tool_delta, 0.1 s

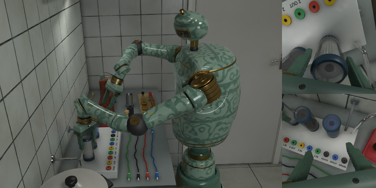R -202 661 1399, -42 87 -24, -52 -1 86, 70. L -281 763 1170, -2 100 1, -56 0 -83, 69. Base. Camera 896, -1 40 92, 100 3 0

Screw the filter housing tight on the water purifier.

R500500500 L500500501500500445500 B500500500
